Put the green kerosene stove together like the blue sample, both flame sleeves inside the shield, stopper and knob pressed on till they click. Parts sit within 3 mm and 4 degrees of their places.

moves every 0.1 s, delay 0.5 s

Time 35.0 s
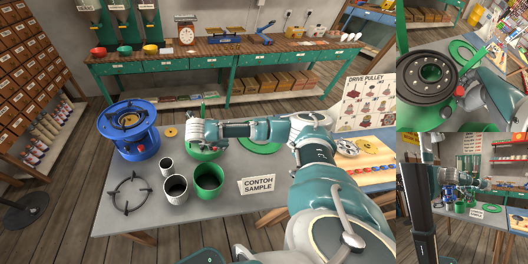C547 R520638353497599510591498541020t516528624i524565626m506562625r490543556l478541551e577577321 E477548

hold
Rt501509498i499493498m500498499
Rt501500500i500500501m500499500
Rt500499500i500501500m500501500
R499499499t500499500i500502500m500502500
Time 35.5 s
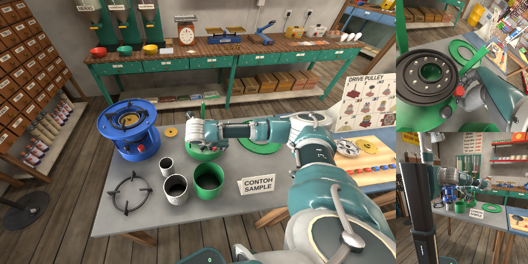C547 R520639353497599510591498541020t515528624i524565626m506562625r490543556l478541551e577577321 E477548

R499496500498500499500t500498500i500502499m500503500
R498492500496500498500t500498500i500503500m500503500
R498488500495501498500t500493499i499506499m500508500r500499502l500499501
R498487500495500498500t500495500i499505500r500498506l500498505e496490505
R499489500496500498500t500497500r500499505e497488505
R499492499497500499500r500499503l500499503e497490504
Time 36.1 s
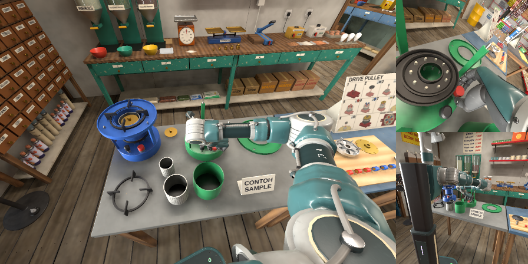C547 R520639353497599510591498541024t515526624i525567626m506563625r490543556l478541551e577577321 E477548

R499496499498500499500m500501501r500500502l501500502e499495502
R500498499r500500502
Rr500500502
Rr500500502l500500502
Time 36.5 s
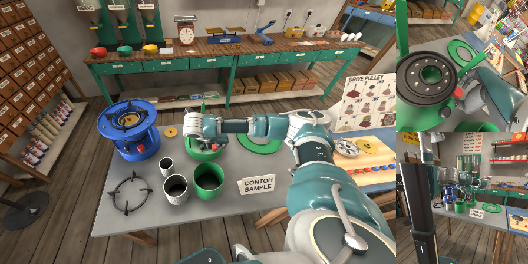C547 R520635353500600504591499541035t515521624i524572625m506571625r490542558l478540553e575575322 E477548

Rt500503500i500496500m500497500r500499503l500500503
Rt500505500i500494500m500494500
Ri500494500
Rt500504500i500494500m500494500
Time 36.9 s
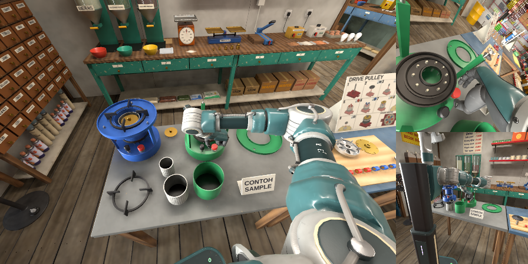C547 R520633353501600501591499541037t515521624i524573626m506573625r490541563l479539557e574572323 E477548

Rt500504500i500494500m500494500
Rt500504500i500494500m500494500
Rt500504500i500493500m500494500
Rt500504500i500493500m500494500
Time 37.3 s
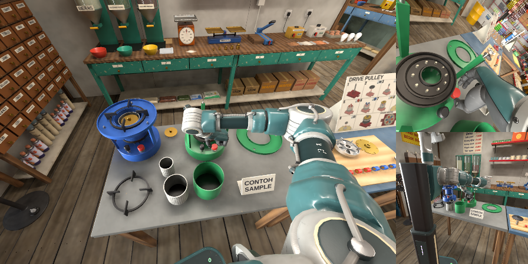C547 R520633353501600501591499541030t515524624i524569626m506569626r490540566l479539560e574572323 E477548

Rt500504500i500493500m500494500
Rt500505500i500493499m500494499
Rt500505500i500494499m500494499
Rt500505500m500495500
